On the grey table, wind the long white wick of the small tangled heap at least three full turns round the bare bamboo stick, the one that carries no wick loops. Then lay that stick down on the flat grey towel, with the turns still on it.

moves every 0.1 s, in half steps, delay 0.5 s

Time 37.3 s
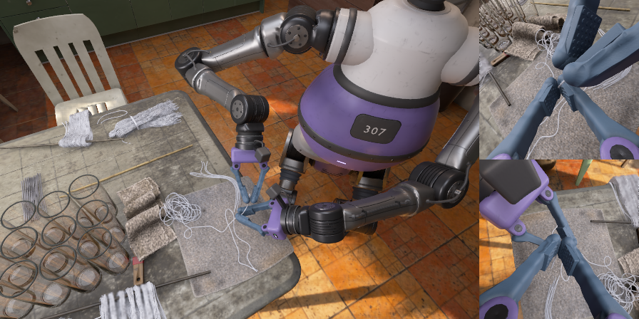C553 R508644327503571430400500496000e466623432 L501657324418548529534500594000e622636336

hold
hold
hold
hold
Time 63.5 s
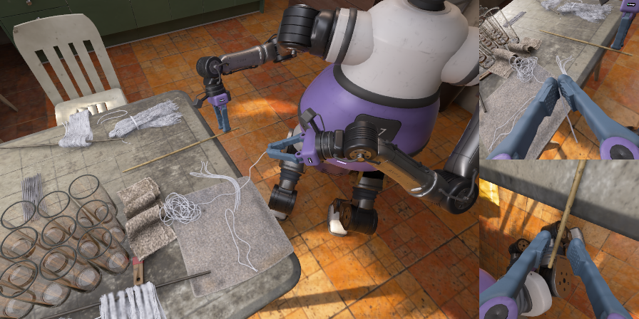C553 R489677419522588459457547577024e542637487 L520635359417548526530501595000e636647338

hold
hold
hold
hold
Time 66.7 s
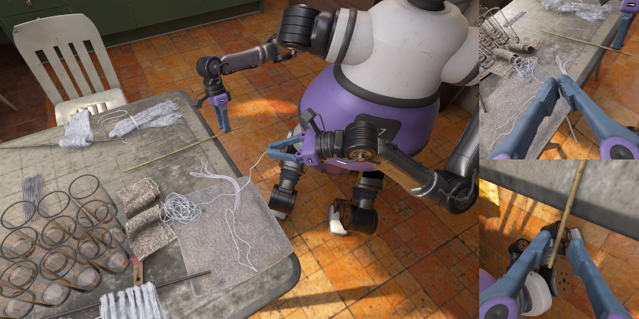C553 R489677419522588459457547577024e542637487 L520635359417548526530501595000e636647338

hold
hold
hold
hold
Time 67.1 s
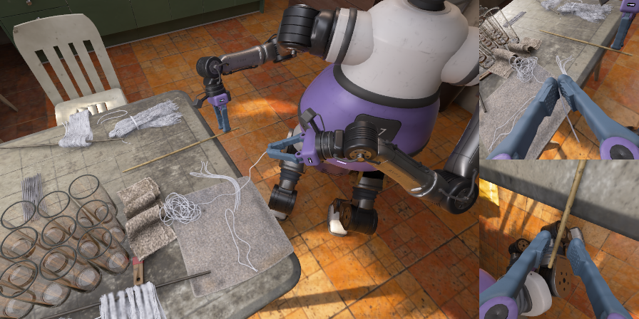C553 R489677419522588459457547577024e542637487 L520635359417548526530501595000e636647338

hold
hold
hold
hold
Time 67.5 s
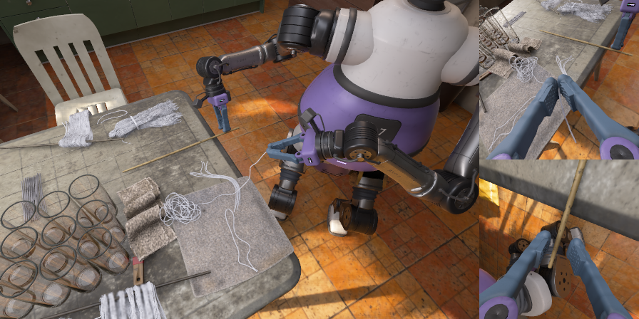C553 R489677419522588459457547577024e542637487 L520635359417548526530501595000e636647338

hold
hold
hold
hold
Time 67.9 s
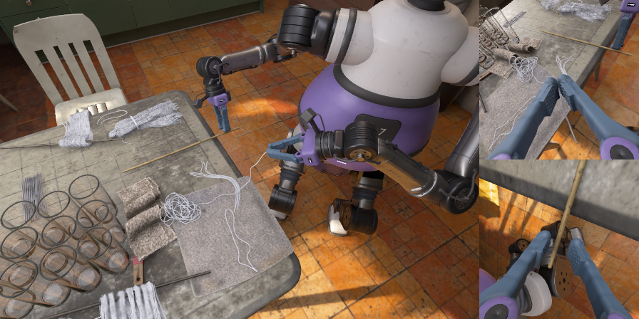C553 R489677419522588459457547577024e542637487 L520635359417548526530501595000e636647338

hold
hold
hold
hold
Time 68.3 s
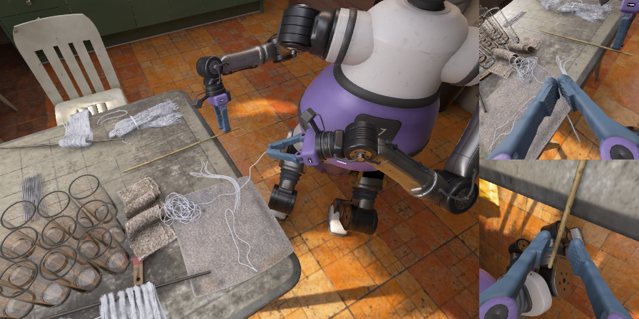C553 R489677419522588459457547577024e542637487 L520635359417548526530501595000e636647338

hold
hold
hold
hold
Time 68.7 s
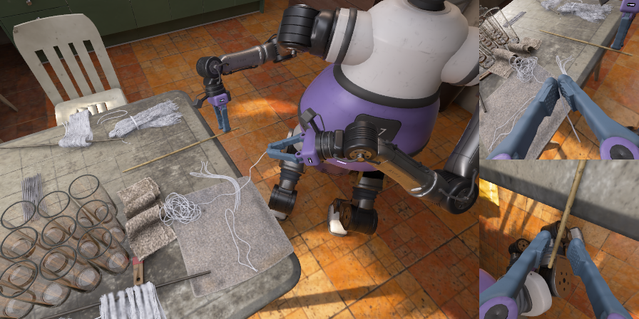C553 R489677419522588459457547577024e542637487 L520635359417548526530501595000e636647338

hold
hold
hold
hold
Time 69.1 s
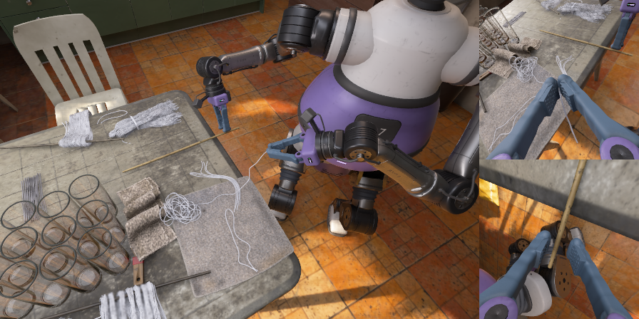C553 R489677419522588459457547577024e542637487 L520635359417548526530501595000e636647338

hold
hold
hold
hold
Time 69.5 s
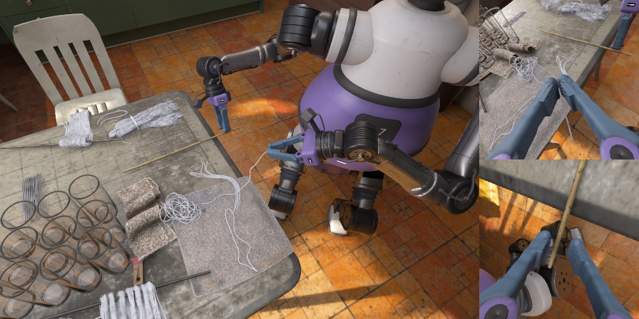C553 R489677419522588459457547577024e542637487 L520635359417548526530501595000e636647338

hold
hold
hold
hold
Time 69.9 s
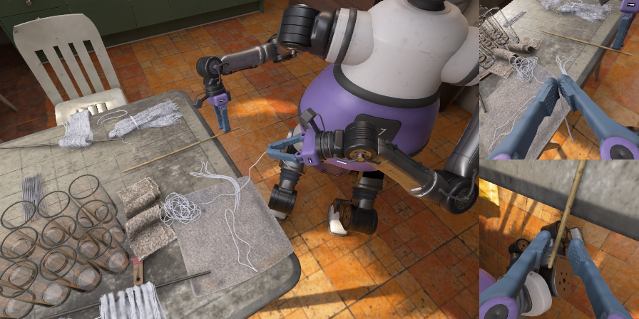C553 R489677419522588459457547577024e542637487 L520635359417548526530501595000e636647338

hold
hold
hold
hold
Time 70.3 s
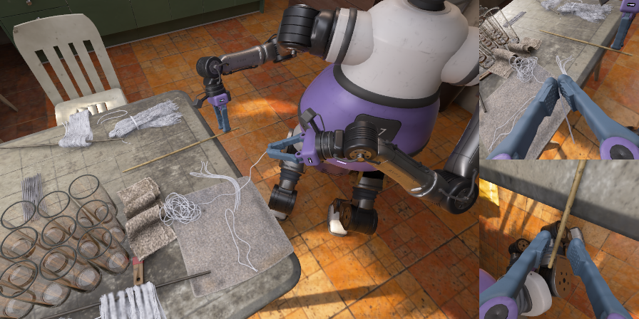C553 R489677419522588459457547577024e542637487 L520635359417548526530501595000e636647338

hold
hold
hold
hold
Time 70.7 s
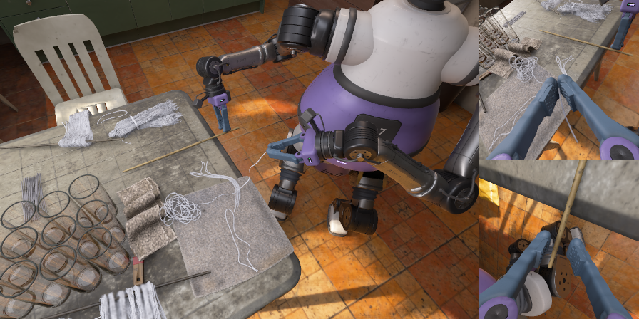C553 R489677419522588459457547577024e542637487 L520635359417548526530501595000e636647338

hold
hold
hold
hold
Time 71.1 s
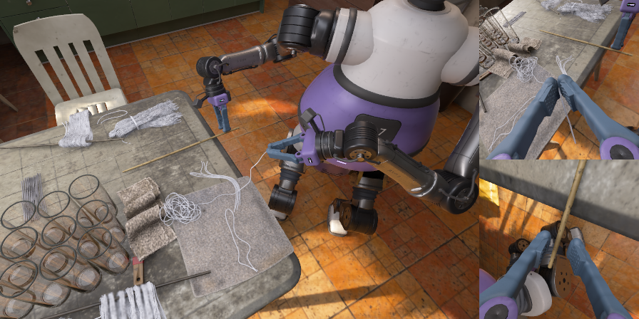C553 R489677419522588459457547577024e542637487 L520635359417548526530501595000e636647338

hold
hold
hold
hold
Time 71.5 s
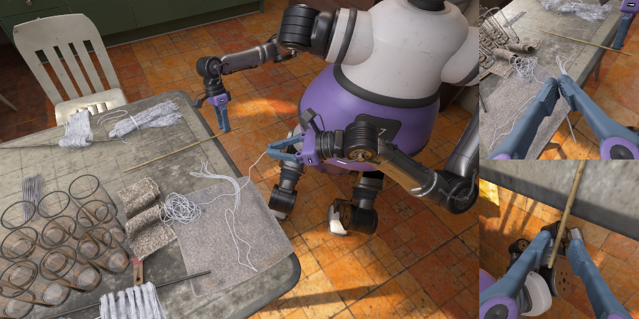C553 R489677419522588459457547577024e542637487 L520635359417548526530501595000e636647338

hold
hold
hold
hold
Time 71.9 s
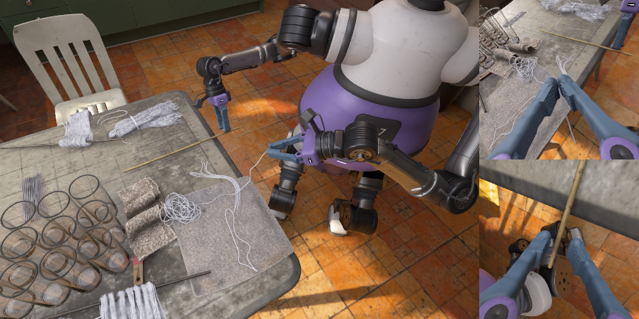C553 R489677419522588459457547577024e542637487 L520635359417548526530501595000e636647338

hold
hold
hold
hold
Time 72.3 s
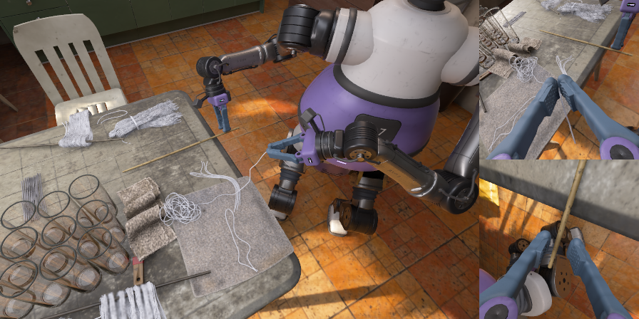C553 R489677419522588459457547577024e542637487 L520635359417548526530501595000e636647338

hold
hold
hold
hold
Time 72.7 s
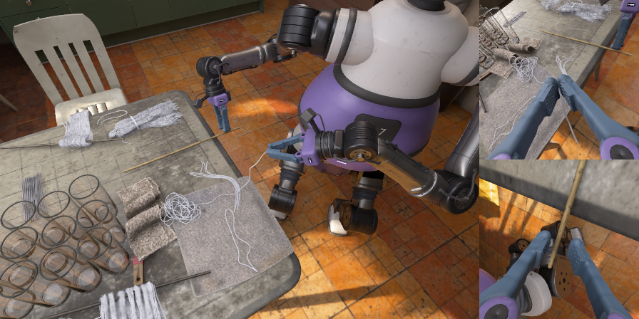C553 R489677419522588459457547577024e542637487 L520635359417548526530501595000e636647338

hold
hold
hold
hold
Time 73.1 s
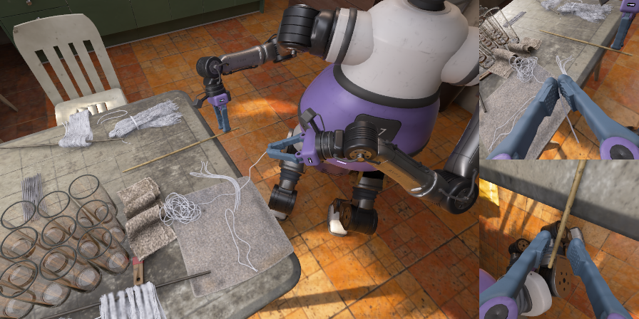C553 R489677419522588459457547577024e542637487 L520635359417548526530501595000e636647338

hold
hold
hold
hold
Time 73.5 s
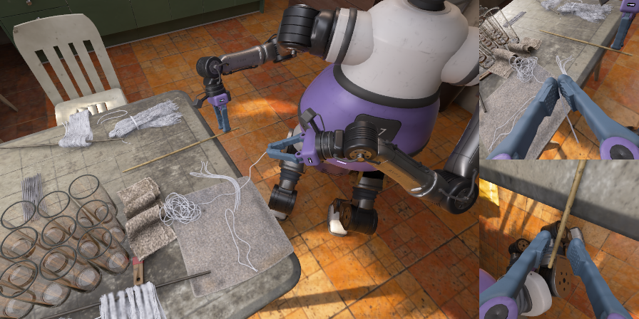C553 R489677419522588459457547577024e542637487 L520635359417548526530501595000e636647338

hold
hold
hold
hold
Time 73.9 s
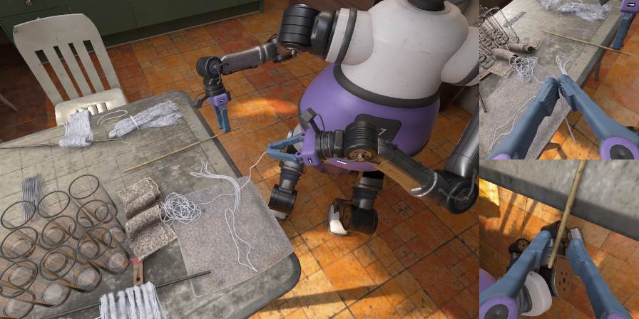C553 R489677419522588459457547577024e542637487 L520635359417548526530501595000e636647338

hold
hold
hold
hold
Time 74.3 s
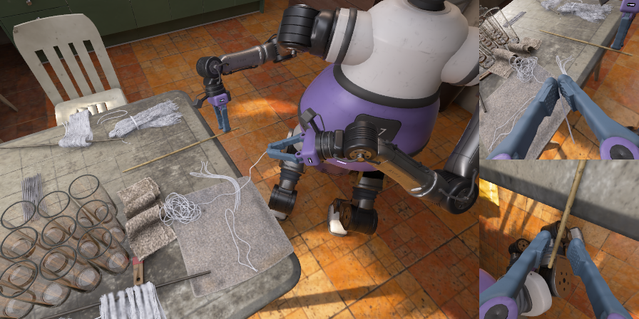C553 R489677419522588459457547577024e542637487 L520635359417548526530501595000e636647338

hold
hold
hold
hold
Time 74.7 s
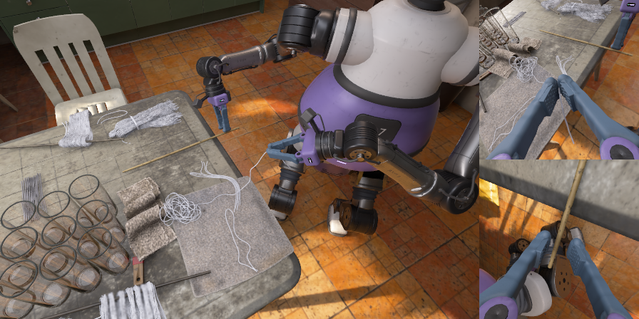C553 R489677419522588459457547577024e542637487 L520635359417548526530501595000e636647338

hold
hold
hold
hold
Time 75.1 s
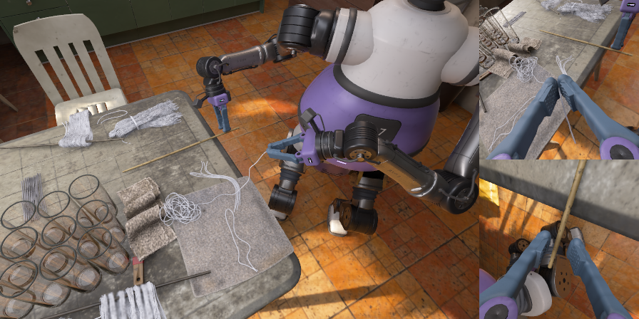C553 R489677419522588459457547577024e542637487 L520635359417548526530501595000e636647338

R503508495
R506516492
R504520491
R504518491
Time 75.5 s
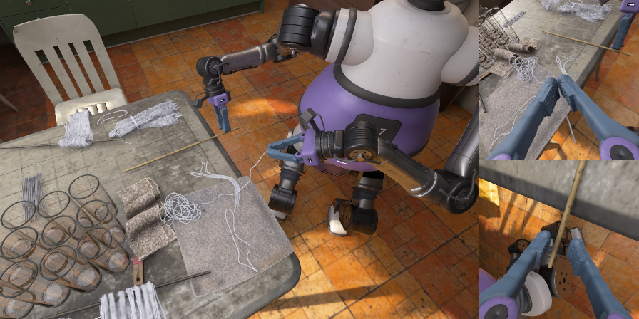C553 R489677419522588459457547577024e542637487 L520635359417548526530501595000e636647338

R503512495
hold
hold
R500500500501500498476
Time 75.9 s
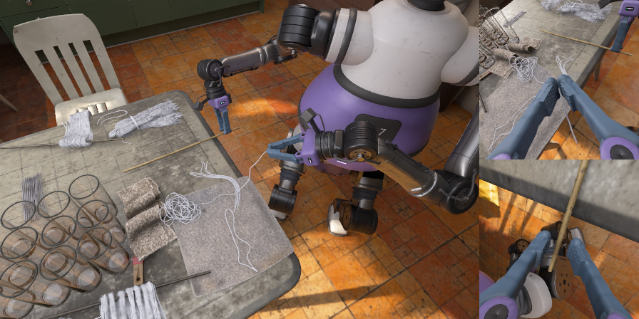C553 R490680417522588459457547577024e543638486 L520635359417548526530501595000e636647338

hold
hold
hold
hold
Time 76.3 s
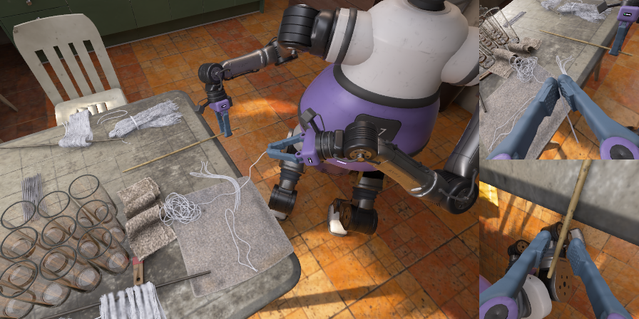C553 R490682416522588459457547577024e543639485 L520635359417548526530501595000e636647338

hold
R499498502
R497492500498500503500
R496484502495498507500
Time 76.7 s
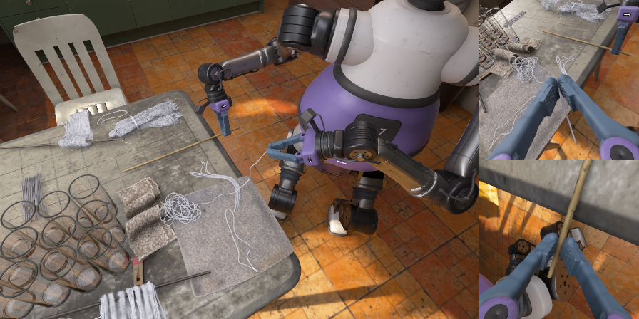C553 R490682416523588460457547577006e543639485 L520635359417548526530501595000e636647338

R493470503493496510500
R492458501491494513500
R492456501491494516500
R492456501491494516500e519506494
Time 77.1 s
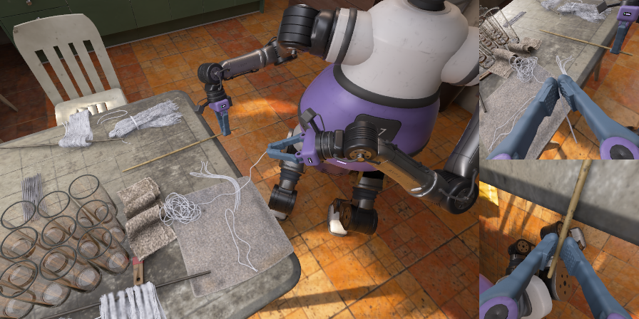C553 R490681417522588459457547577005e543639486 L520635359417548526530501595000e636647338

R492464504492494511500e518518486
R495472504494496508500e512516486
R497486500497498505500
hold
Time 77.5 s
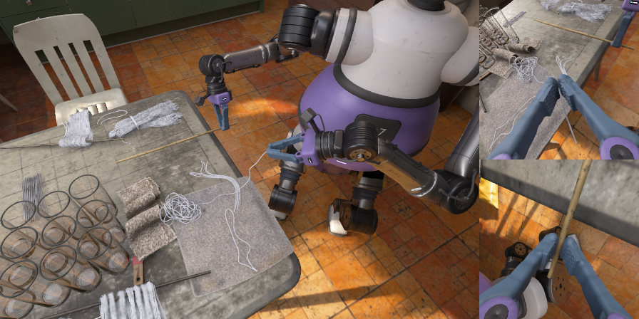C553 R489674417517588455450547573005e544637487 L520635359417548526530501595000e636647338

hold
R500500500
hold
hold
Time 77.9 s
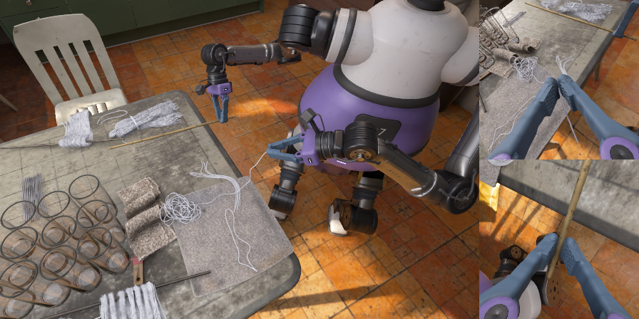C553 R487667418510586451444546569005e548639485 L520635359417548526530501595000e636647338

hold
hold
hold
hold
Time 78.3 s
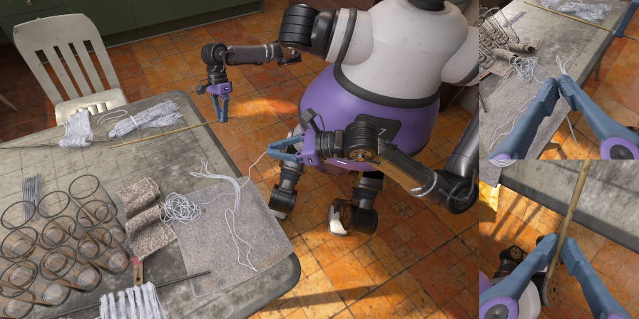C553 R487667418511586451444546569005e548639485 L520635359417548526530501595000e636647338

hold
hold
hold
hold
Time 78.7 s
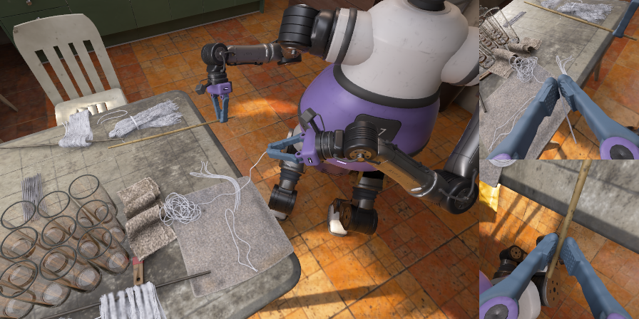C553 R487667418511586451444546569005e548639485 L520635359417548526530501595000e636647338

hold
hold
hold
hold
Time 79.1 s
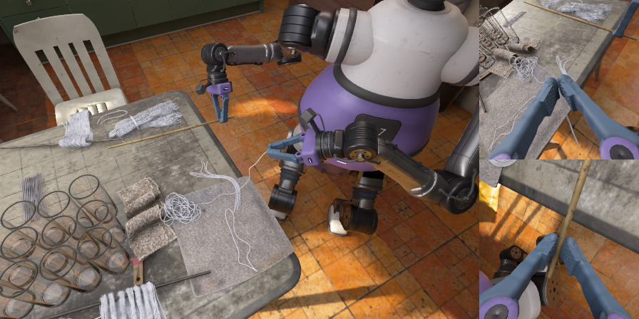C553 R487667418511586451444546569005e548639485 L520635359417548526530501595000e636647338

hold
hold
hold
hold
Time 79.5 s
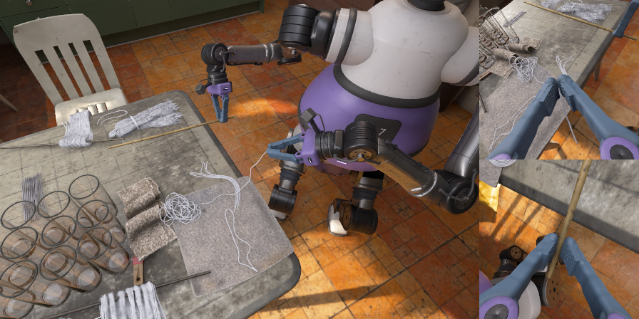C553 R487667418511586451444546569005e548639485 L520635359417548526530501595000e636647338

hold
hold
hold
hold
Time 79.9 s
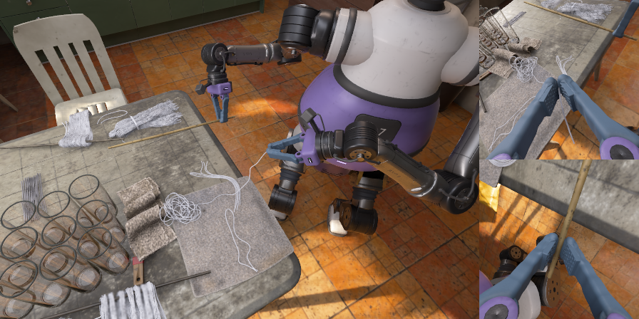C553 R487667418511586451444546569005e548639485 L520635359417548526530501595000e636647338

hold
hold
hold
hold
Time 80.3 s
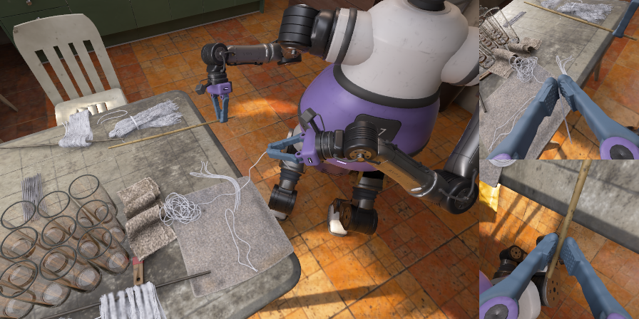C553 R487667418511586451444546569005e548639485 L520635359417548526530501595000e636647338

hold
hold
hold
hold
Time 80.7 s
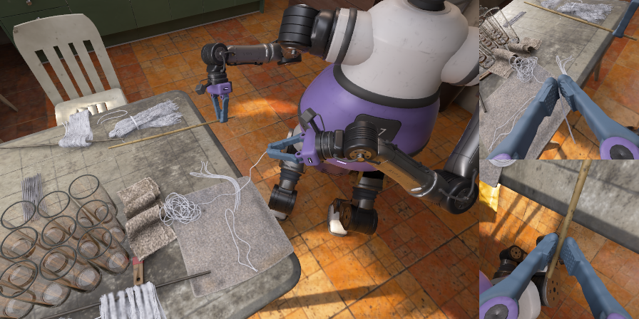C553 R487667418511586451444546569005e548639485 L520635359417548526530501595000e636647338

hold
hold
hold
hold
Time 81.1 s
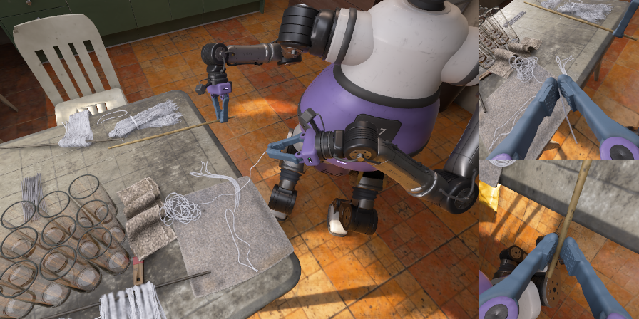C553 R487667418511586451444546569005e548639485 L520635359417548526530501595000e636647338

hold
hold
hold
hold
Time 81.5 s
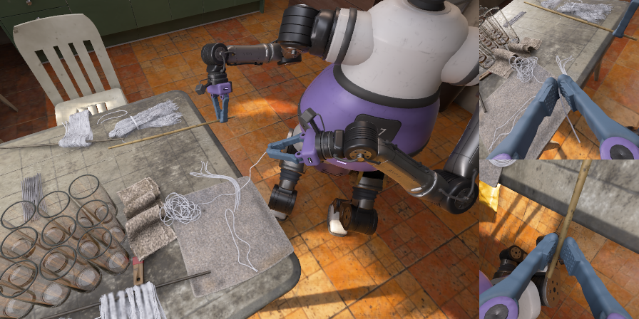C553 R487667418511586451444546569005e548639485 L520635359417548526530501595000e636647338

hold
hold
hold
hold
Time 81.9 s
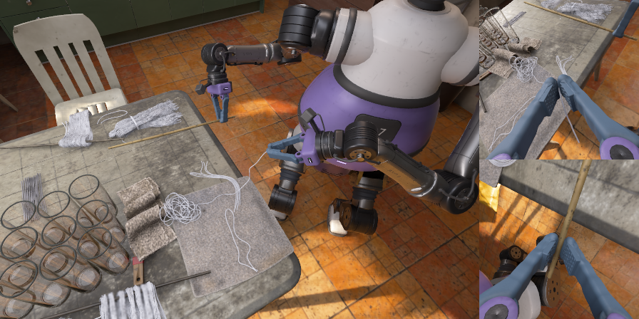C553 R487667418511586451444546569005e548639485 L520635359417548526530501595000e636647338

hold
R497498493500494503500
R496494485503486507500
R495492477503476510500
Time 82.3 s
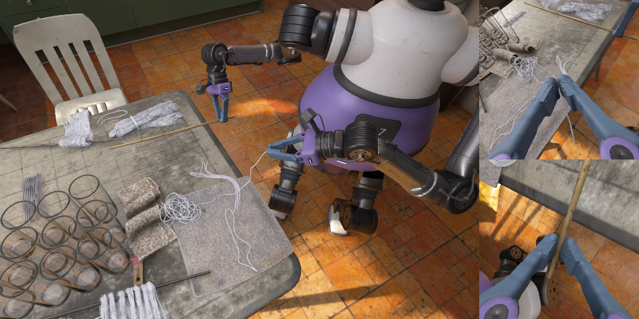C553 R487667418511586451444546569005e548639485 L520635359417548526530501595000e636647338

R492492473502470511500
R494490471502468511500
R495490469504466512500
R492490470502468514500
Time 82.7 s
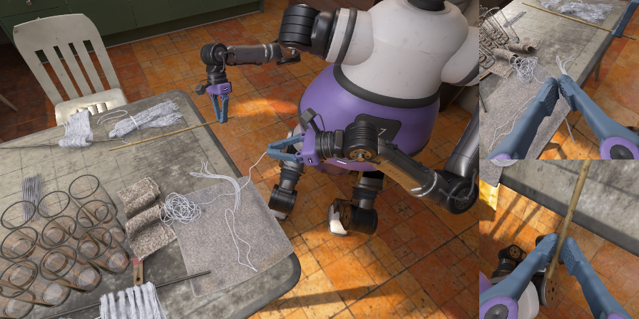C553 R487666416511587452439544566005e545639485 L520635359417548526530501595000e636647338

R492490470502468514500
R492490470504468512500
R493490468502468511500
R492490470502468511500
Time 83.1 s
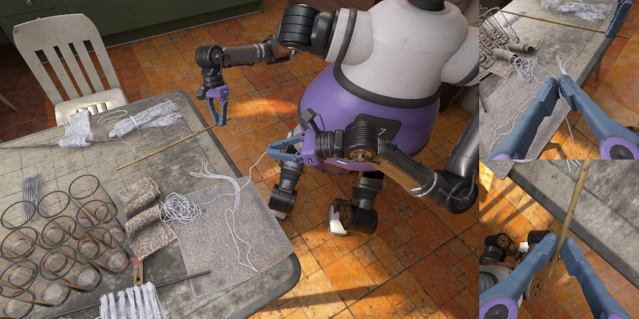C553 R485664410514589456424538552005e537639485 L520635359417548526530501595000e636647338

R492490470504468512500
R492490467502468514500
R490490466501468513500
R488492465499468512500
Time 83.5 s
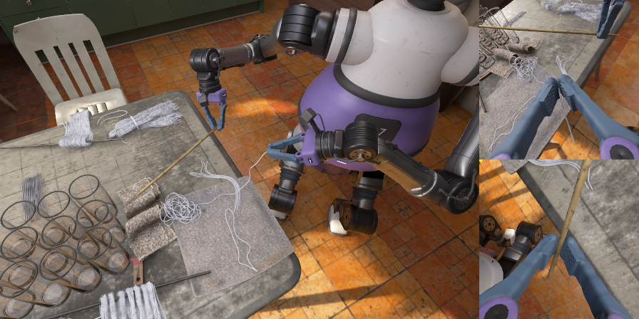C553 R484662403516592463408527529005e520638484 L520635359417548526530501595000e636647338

R489492463499468512500
R489492460496468512500
R486494458495468514500
R484496457495468514500
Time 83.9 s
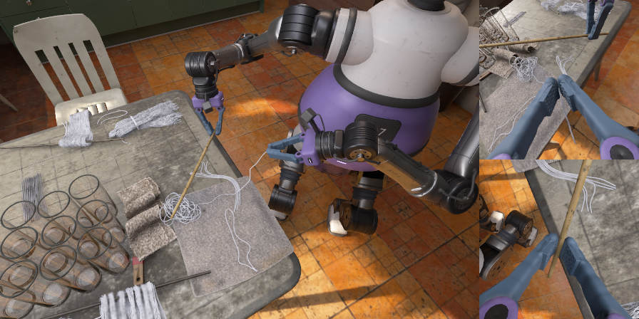C553 R482660395515594469402517506005e507635480 L520635359417548526530501595000e636647338

R484496457494468513500
R484494454492468511500
R483496451492468511500
R482498450492468511500
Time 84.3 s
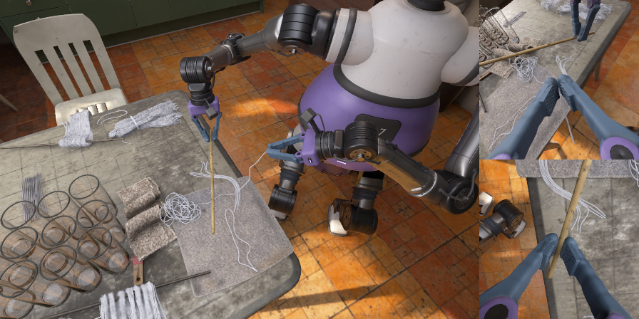C553 R479658387513595471402508480005e495632475 L520635359417548526530501595000e636647338

R482498450489470512500
R482496450489470512500
R482496450490468510500
R482498450490468510500
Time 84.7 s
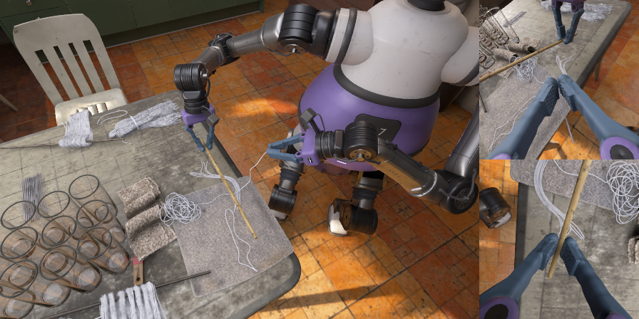C553 R476658378512595470409499459005e488630470 L520635359417548526530501595000e636647338

R482498450489468512500
R482496450489468512500
R482496450490470510500
R482498450490470510500
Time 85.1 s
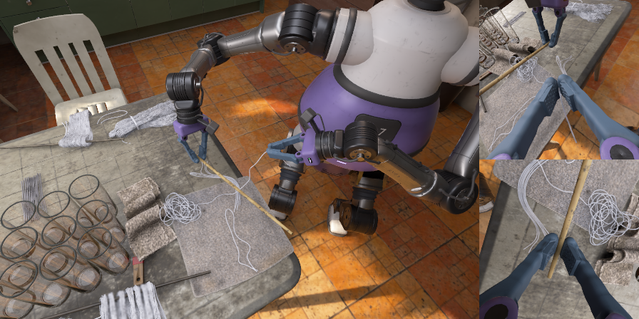C553 R471657365512593466424487436005e477625461 L520635359417548526530501595000e636647338

R483498451490470510500
R486498461491476509500
R490498473493482507500
R495498487
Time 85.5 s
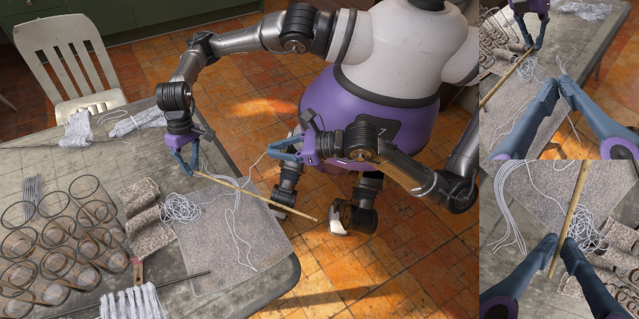C553 R467657354513592462443476421005e470619453 L520635359417548526530501595000e636647338

R498498496499498502500
R500500500
hold
hold
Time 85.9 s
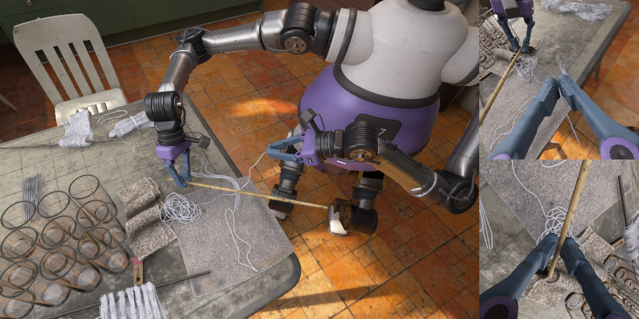C553 R464656345514590460461468414005e465613447 L520635359417548526530501595000e636647338

hold
hold
hold
hold
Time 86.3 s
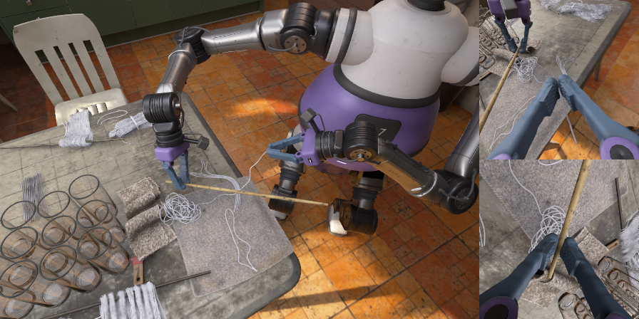C553 R464656345514590459462467414005e465613446 L520635359417548526530501595000e636647338

hold
hold
hold
hold
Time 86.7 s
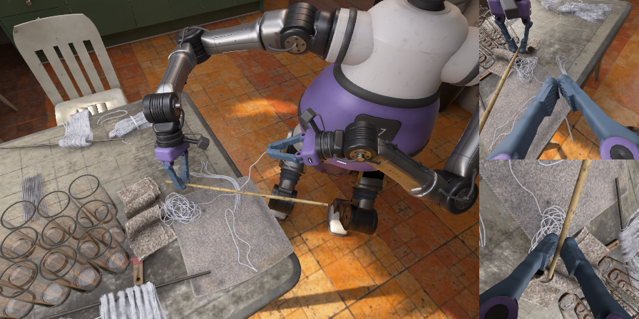C553 R464656345514590459462467414005e465613447 L520635359417548526530501595000e636647338

hold
hold
hold
hold
